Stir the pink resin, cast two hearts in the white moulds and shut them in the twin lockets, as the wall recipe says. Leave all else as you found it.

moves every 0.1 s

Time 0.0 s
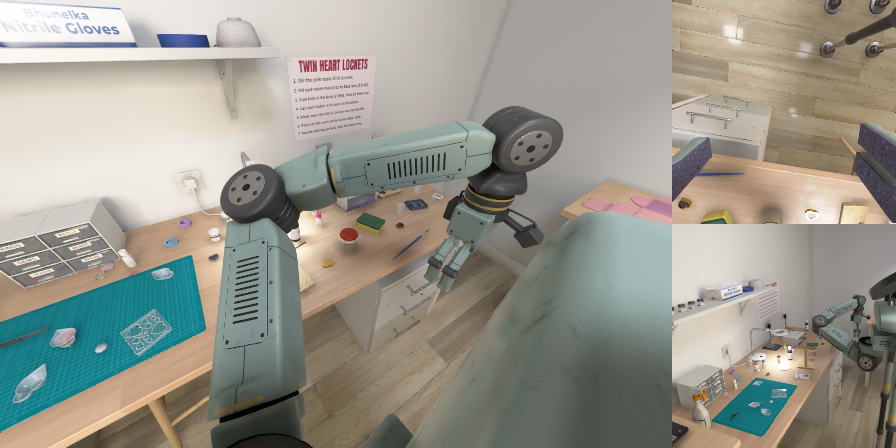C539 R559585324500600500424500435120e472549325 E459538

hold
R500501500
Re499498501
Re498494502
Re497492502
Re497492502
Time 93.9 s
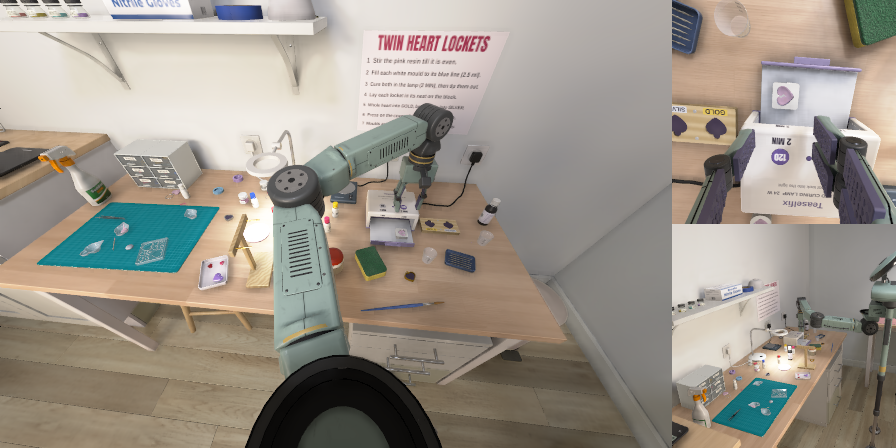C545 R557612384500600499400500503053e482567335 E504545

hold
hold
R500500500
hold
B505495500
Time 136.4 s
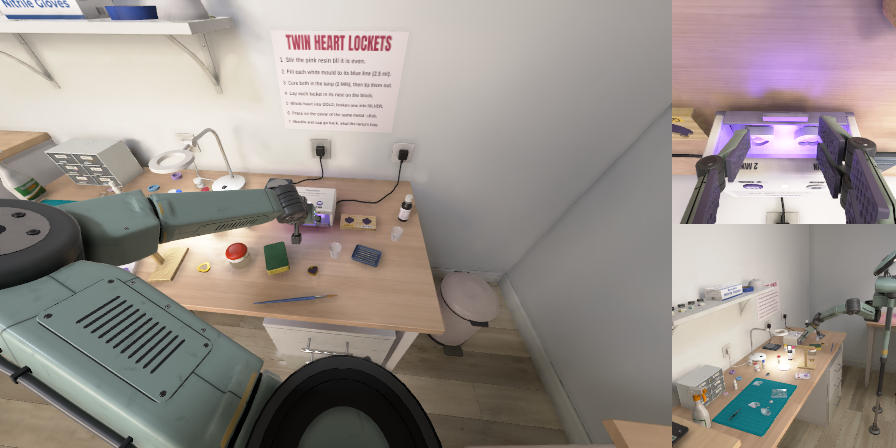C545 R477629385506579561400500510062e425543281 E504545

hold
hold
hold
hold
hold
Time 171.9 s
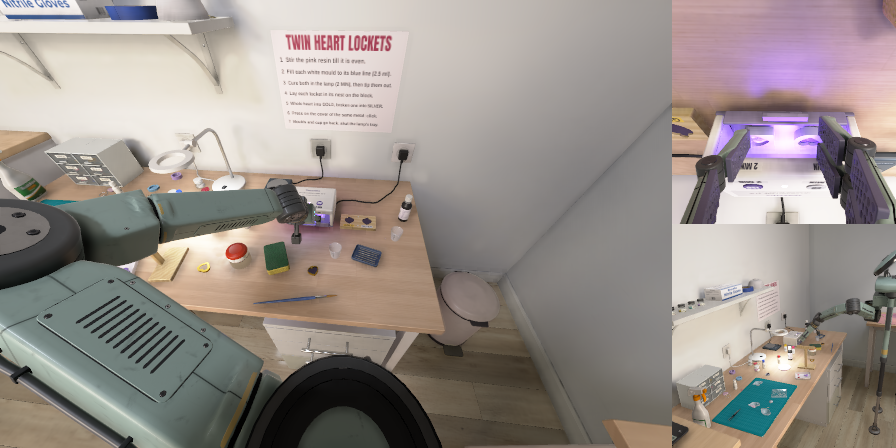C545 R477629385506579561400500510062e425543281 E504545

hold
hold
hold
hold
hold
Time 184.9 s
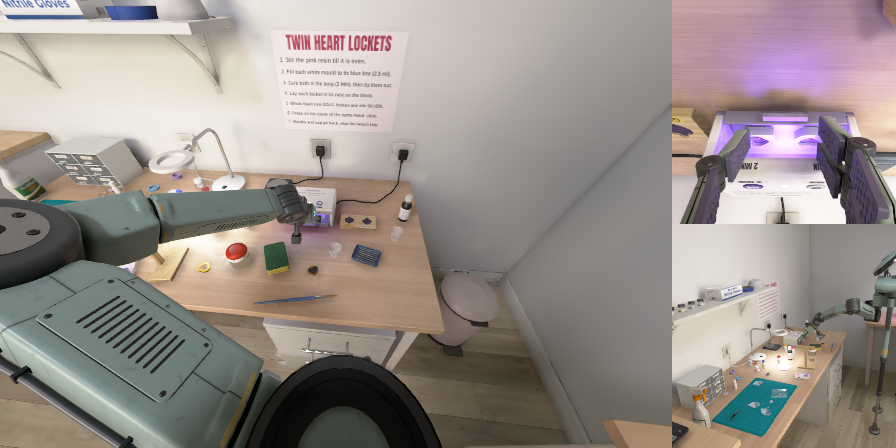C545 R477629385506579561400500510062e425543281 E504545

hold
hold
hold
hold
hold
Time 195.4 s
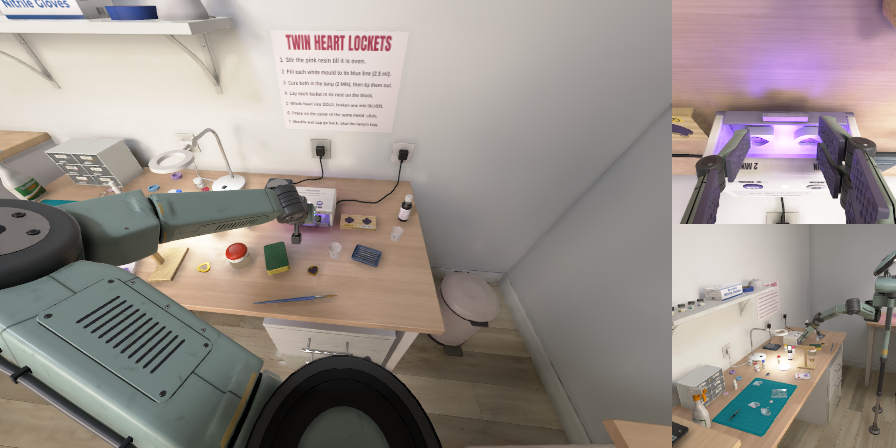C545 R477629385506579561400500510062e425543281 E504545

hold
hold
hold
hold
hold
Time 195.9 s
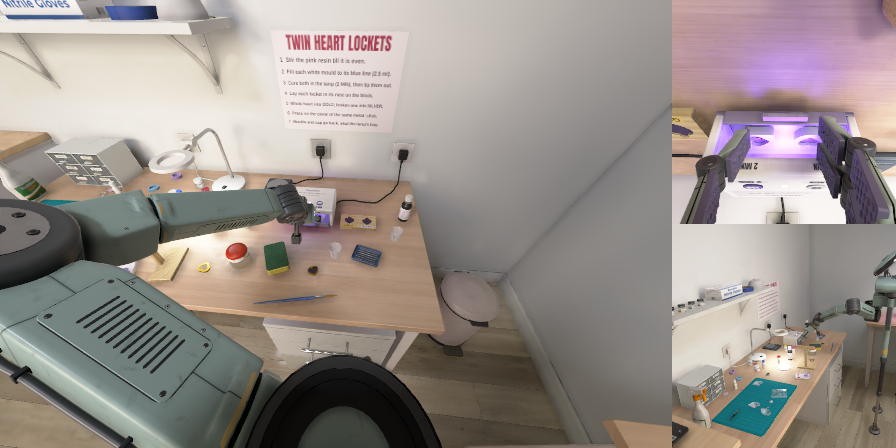C545 R477629385506579561400500510062e425543281 E504545

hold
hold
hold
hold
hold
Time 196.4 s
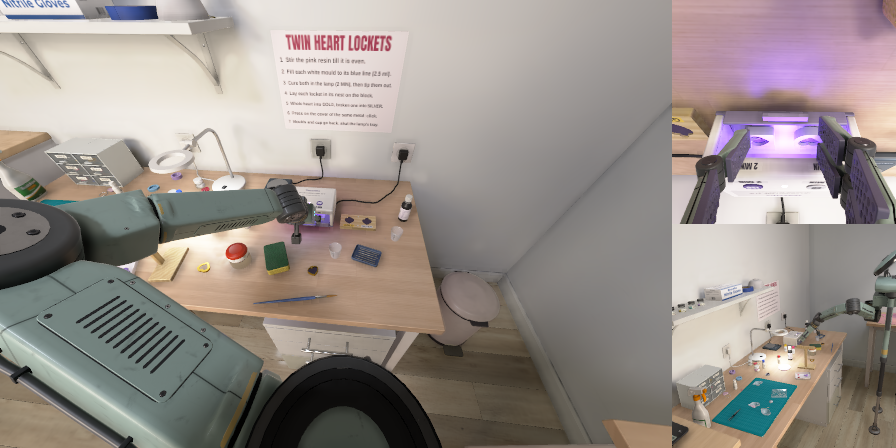C545 R477629385506579561400500510062e425543281 E504545

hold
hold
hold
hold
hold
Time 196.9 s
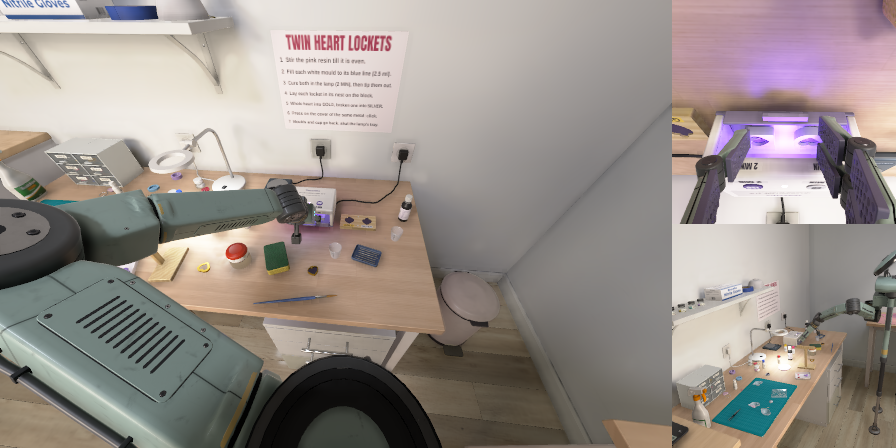C545 R477629385506579561400500510062e425543281 E504545

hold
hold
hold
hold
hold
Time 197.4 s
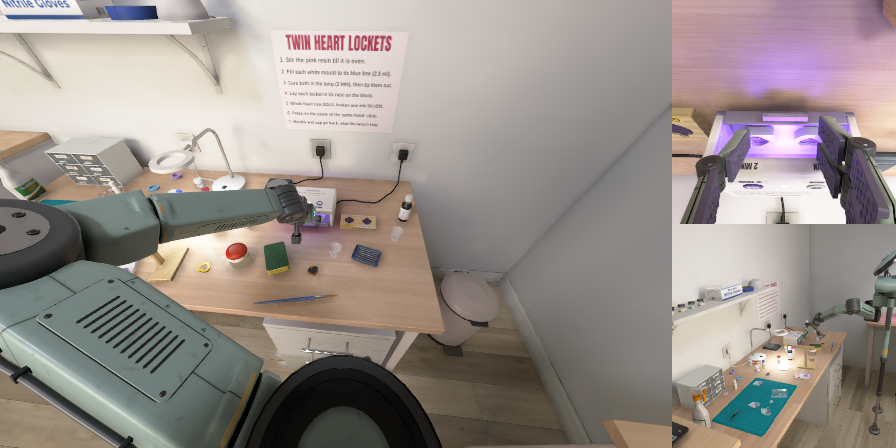C545 R477629385506579561400500510062e425543281 E504545

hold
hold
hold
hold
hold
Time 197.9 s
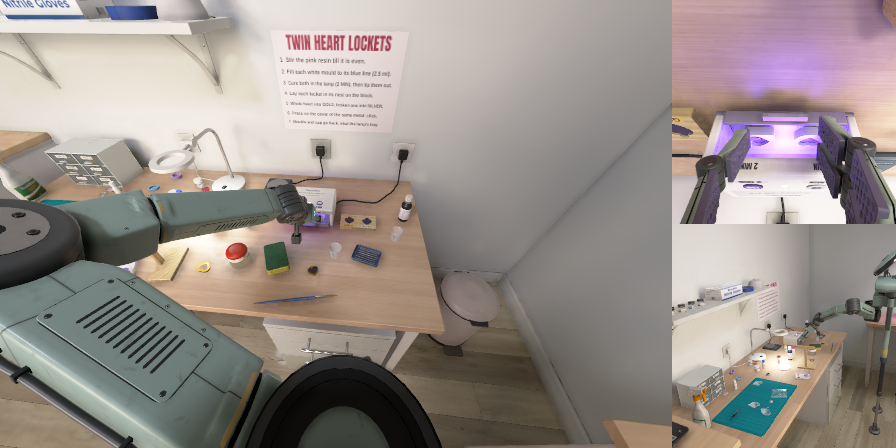C545 R477629385506579561400500510062e425543281 E504545

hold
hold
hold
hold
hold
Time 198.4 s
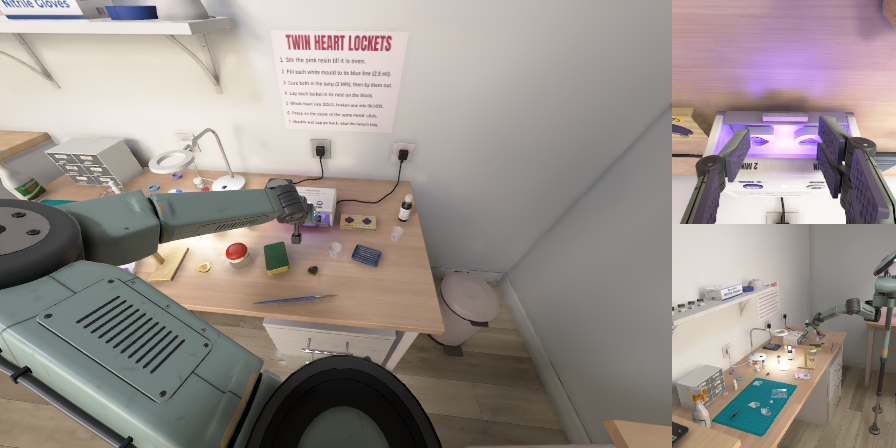C545 R477629385506579561400500510062e425543281 E504545

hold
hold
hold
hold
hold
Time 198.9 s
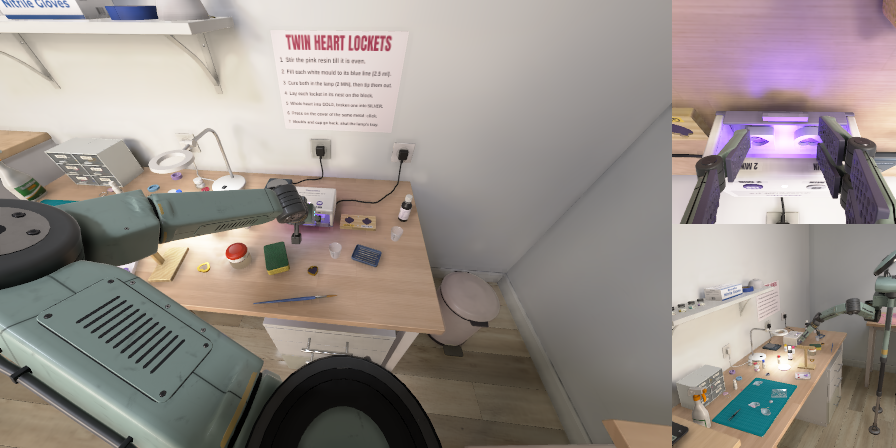C545 R477629385506579561400500510062e425543281 E504545

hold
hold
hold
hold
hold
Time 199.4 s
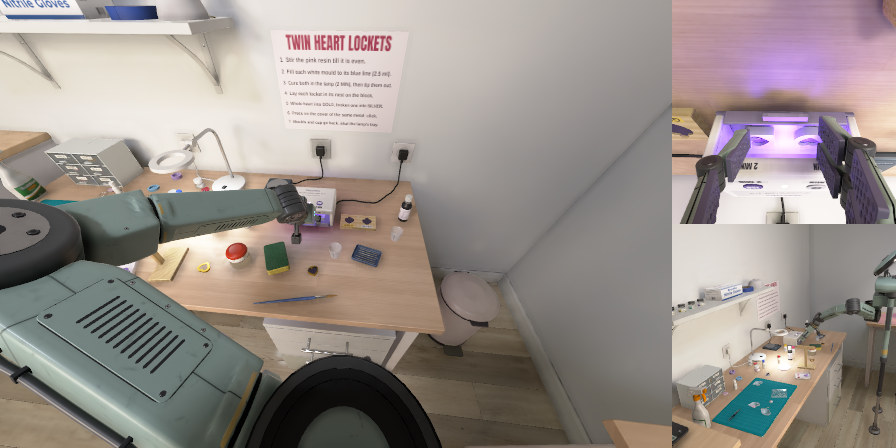C545 R477629385506579561400500510062e425543281 E504545

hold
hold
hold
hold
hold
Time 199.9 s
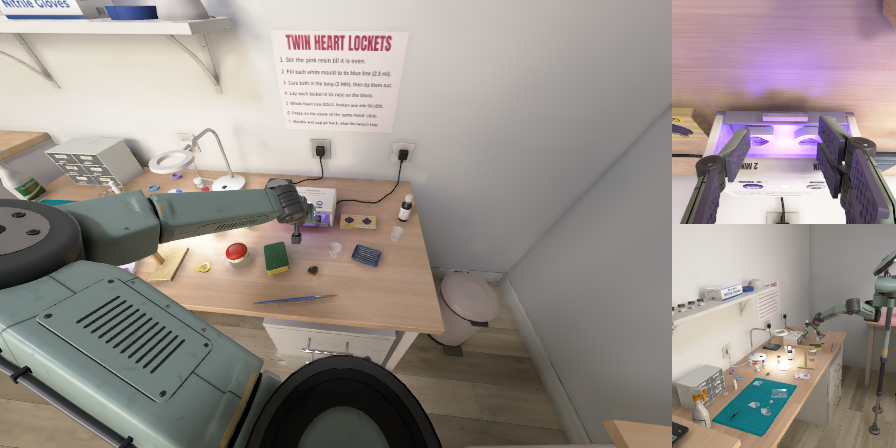C545 R477629385506579561400500510062e425543281 E504545

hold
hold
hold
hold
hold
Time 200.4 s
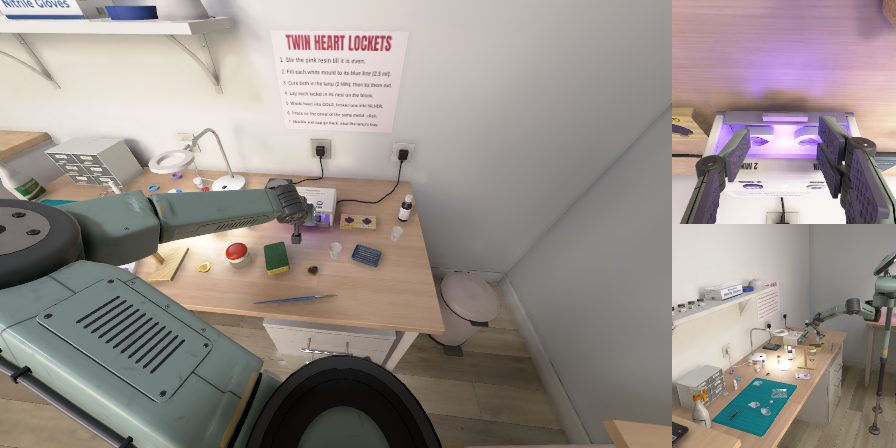C545 R477629385506579561400500510062e425543281 E504545

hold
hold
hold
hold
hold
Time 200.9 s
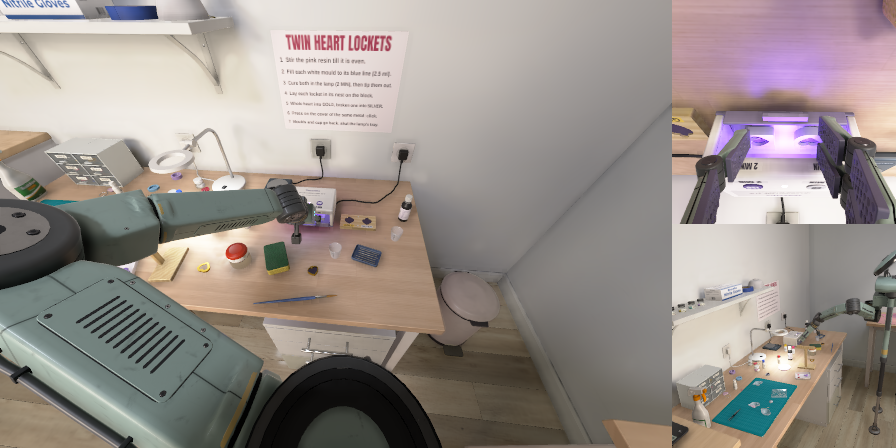C545 R477629385506579561400500510062e425543281 E504545

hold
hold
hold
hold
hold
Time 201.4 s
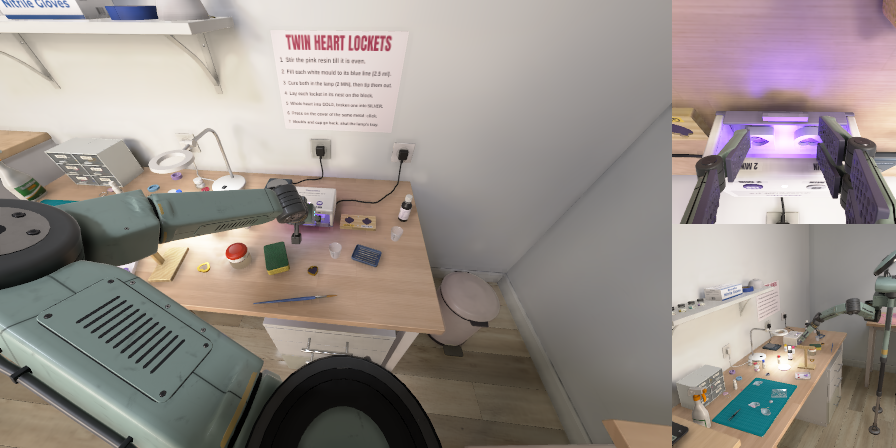C545 R477629385506579561400500510062e425543281 E504545

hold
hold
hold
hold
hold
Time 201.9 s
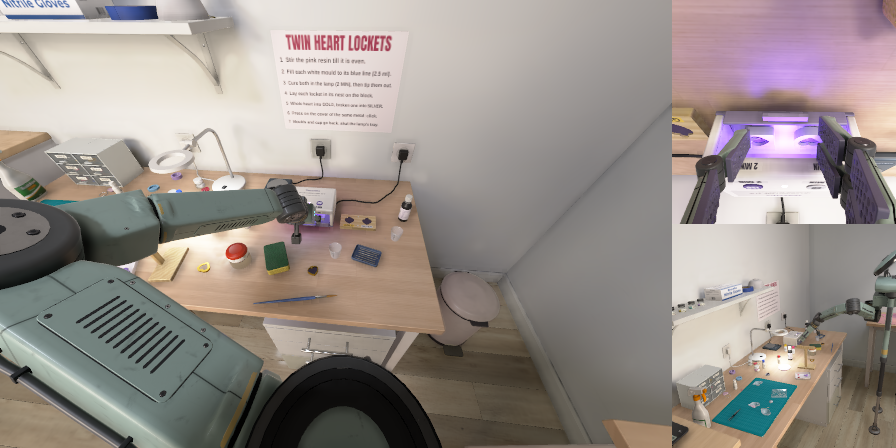C545 R477629385506579561400500510062e425543281 E504545

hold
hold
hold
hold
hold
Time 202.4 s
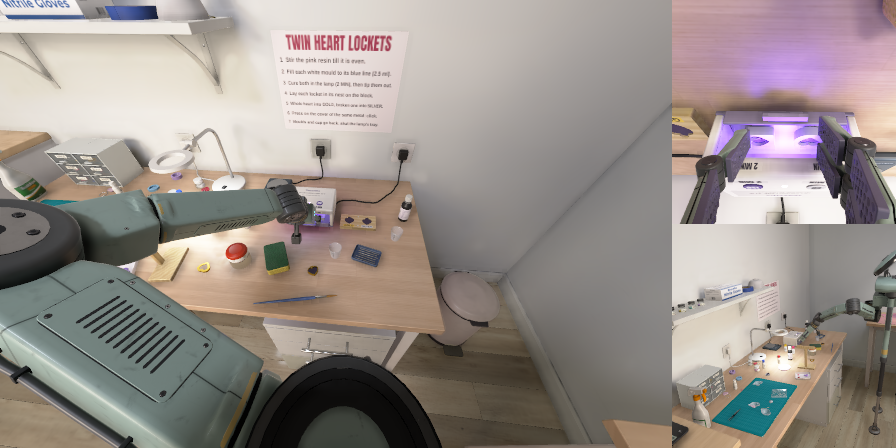C545 R477629385506579561400500510062e425543281 E504545

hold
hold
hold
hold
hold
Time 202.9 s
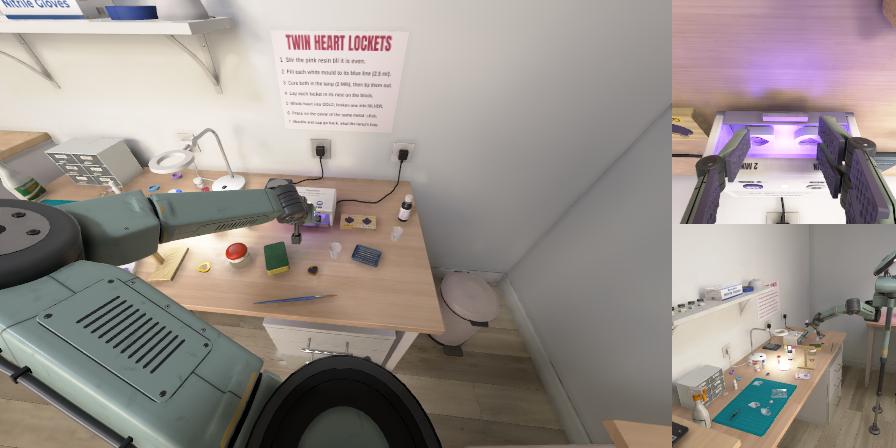C545 R477629385506579561400500510062e425543281 E504545

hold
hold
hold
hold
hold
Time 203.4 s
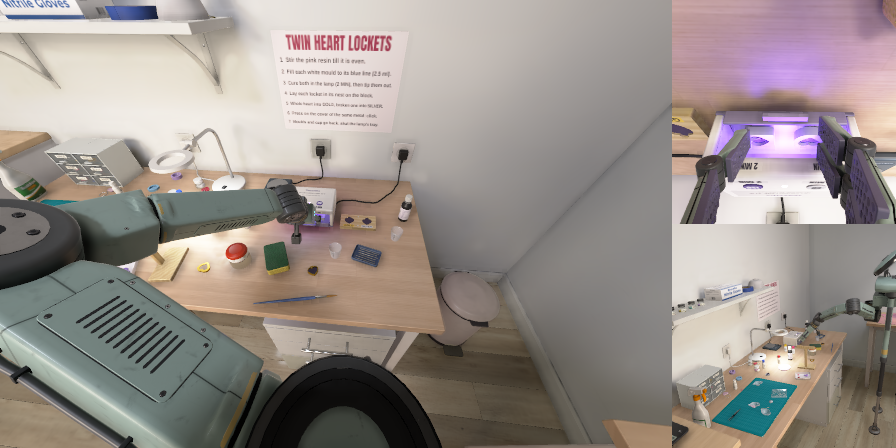C545 R477629385506579561400500510062e425543281 E504545

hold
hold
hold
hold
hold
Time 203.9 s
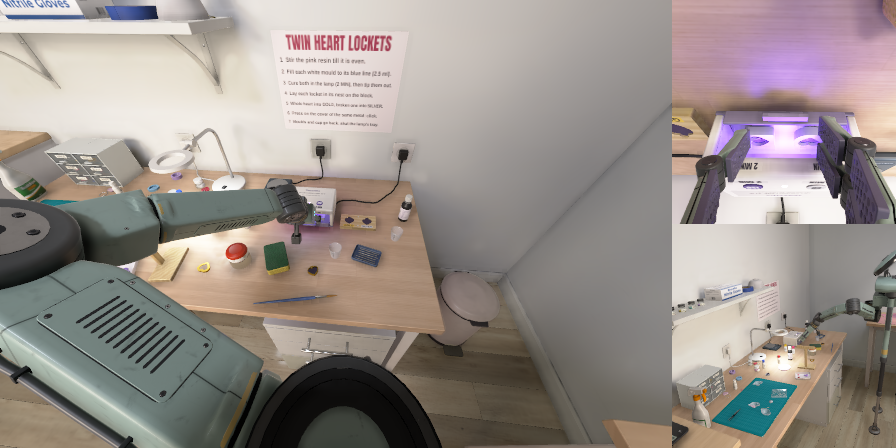C545 R477629385506579561400500510062e425543281 E504545

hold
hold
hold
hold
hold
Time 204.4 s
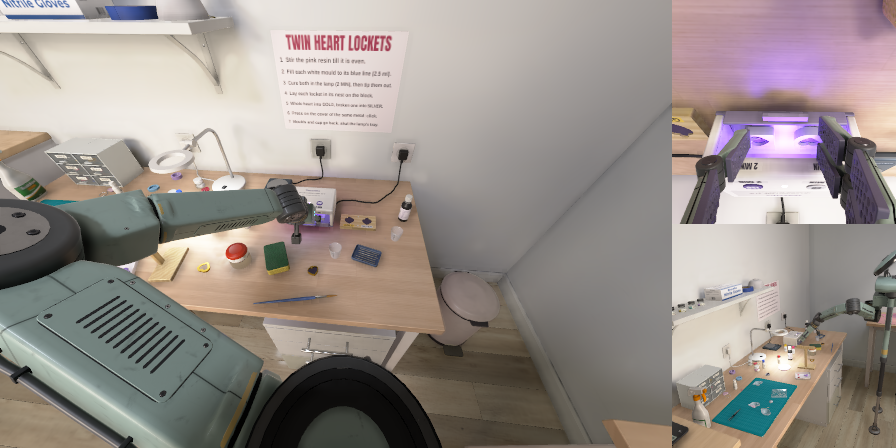C545 R477629385506579561400500510062e425543281 E504545

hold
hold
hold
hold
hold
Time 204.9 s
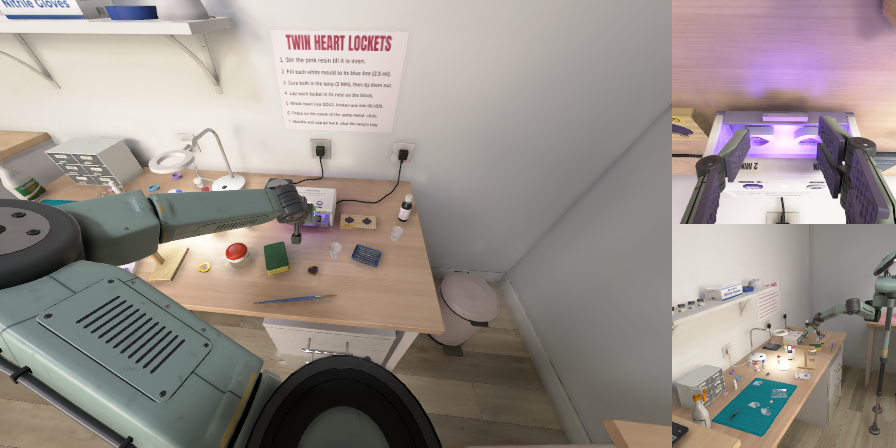C545 R477629385506579561400500510062e425543281 E504545

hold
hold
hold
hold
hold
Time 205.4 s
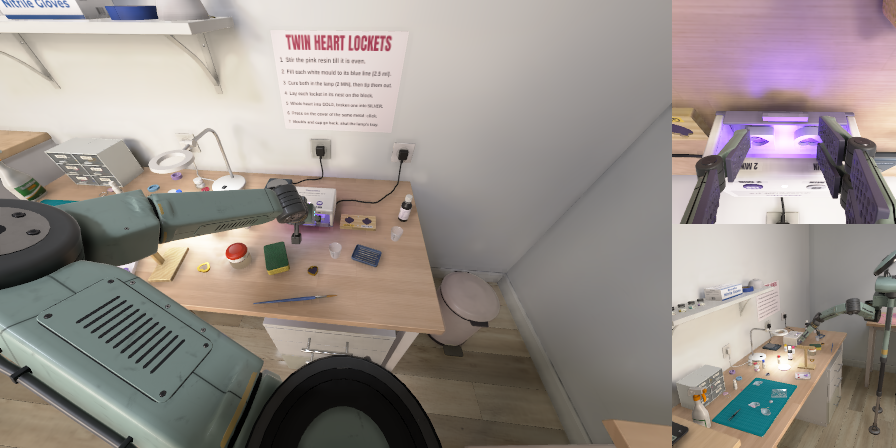C545 R477629385506579561400500510062e425543281 E504545

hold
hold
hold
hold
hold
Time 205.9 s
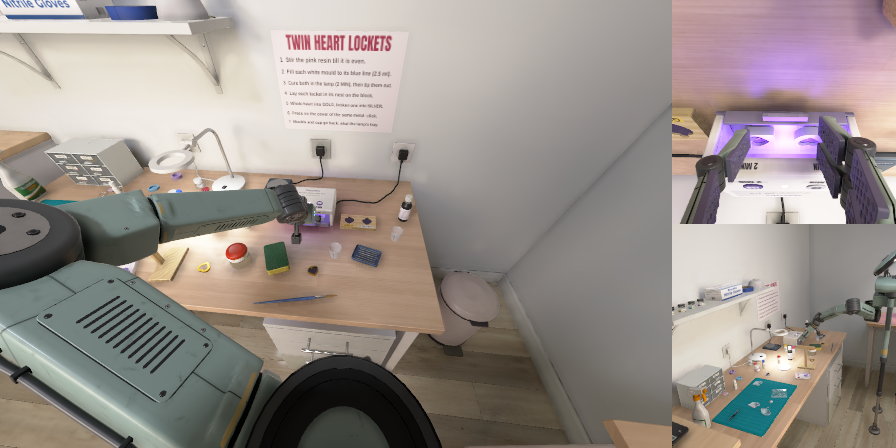C545 R477629385506579561400500510062e425543281 E504545

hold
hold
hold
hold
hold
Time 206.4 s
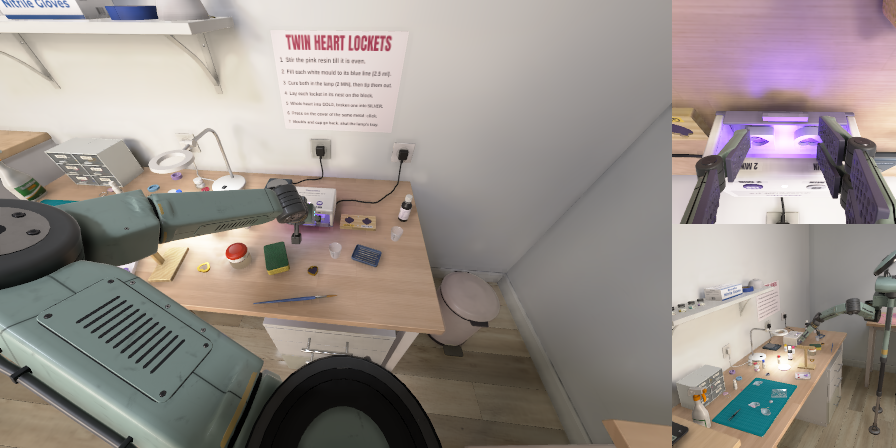C545 R477629385506579561400500510062e425543281 E504545

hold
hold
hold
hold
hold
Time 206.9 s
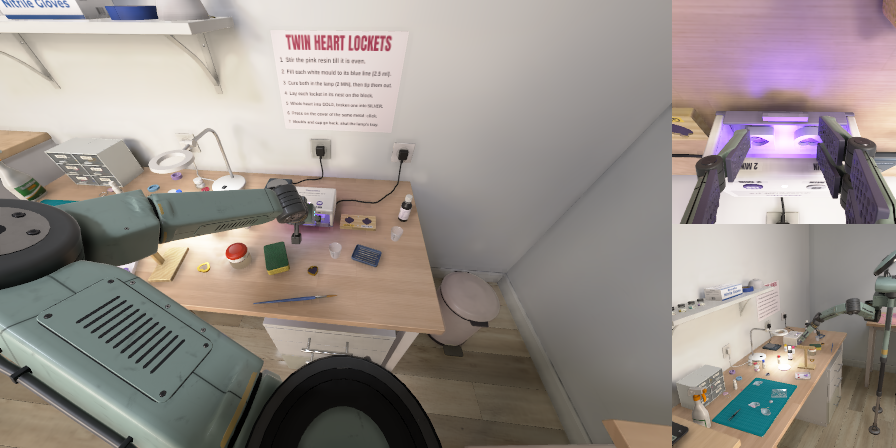C545 R477629385506579561400500510062e425543281 E504545

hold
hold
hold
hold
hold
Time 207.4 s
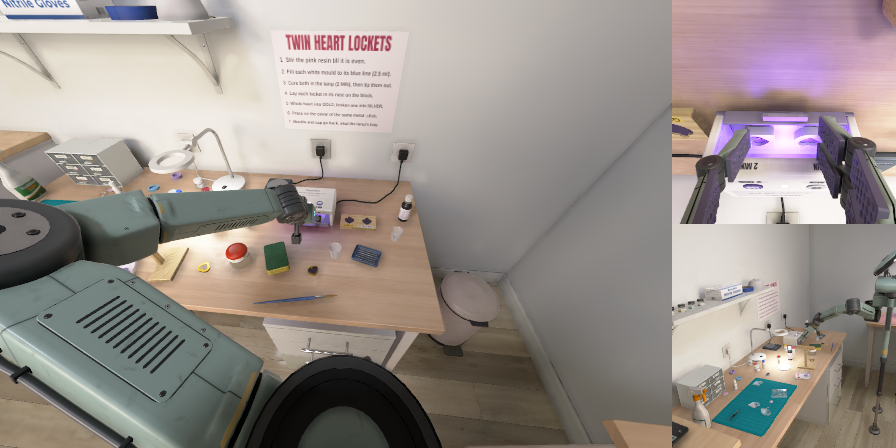C545 R477629385506579561400500510062e425543281 E504545

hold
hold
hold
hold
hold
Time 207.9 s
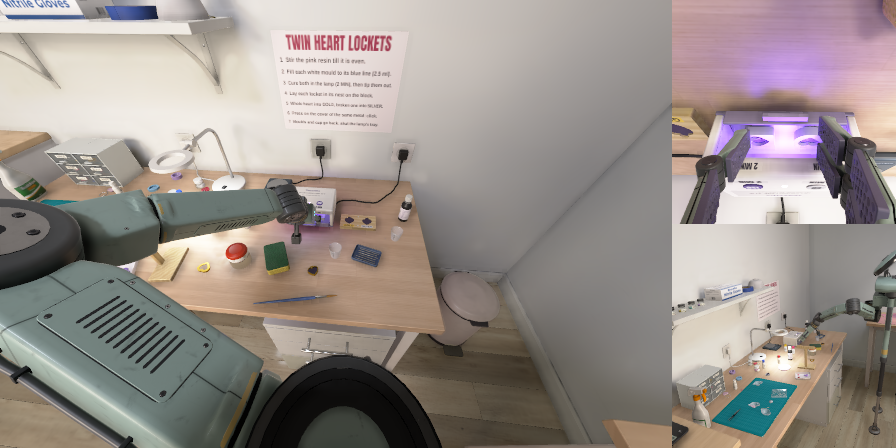C545 R477629385506579561400500510062e425543281 E504545

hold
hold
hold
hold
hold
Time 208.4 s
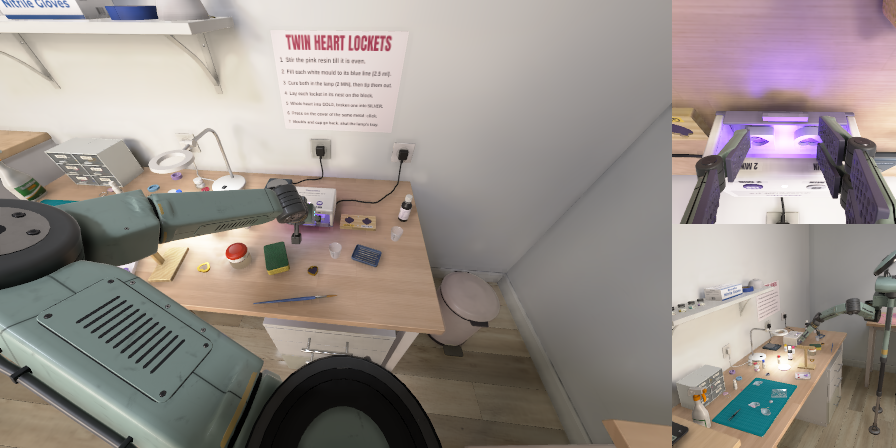C545 R477629385506579561400500510062e425543281 E504545

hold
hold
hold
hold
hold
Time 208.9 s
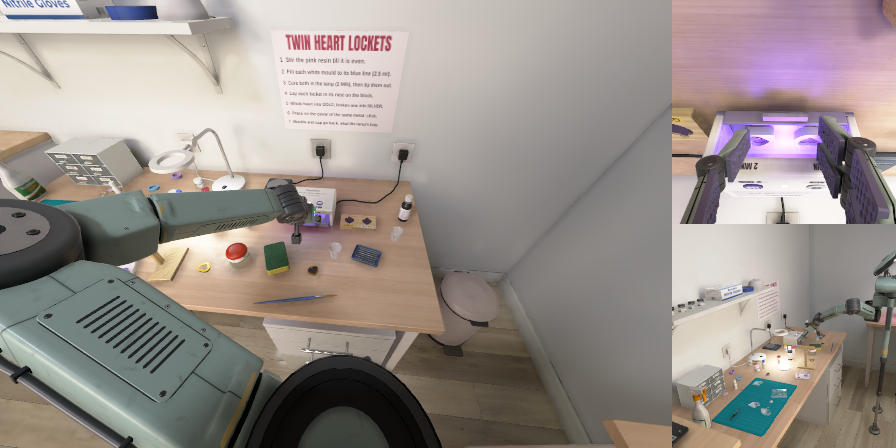C545 R477629385506579561400500510062e425543281 E504545

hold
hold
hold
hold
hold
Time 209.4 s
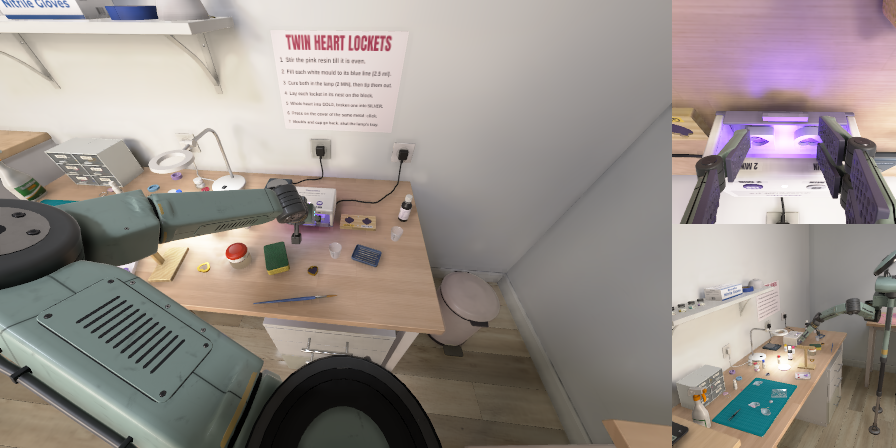C545 R477629385506579561400500510062e425543281 E504545

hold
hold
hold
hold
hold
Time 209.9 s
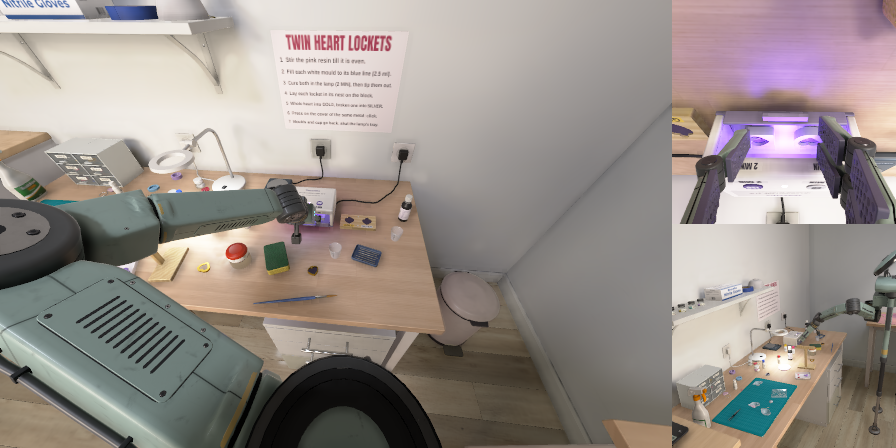C545 R477629385506579561400500510062e425543281 E504545

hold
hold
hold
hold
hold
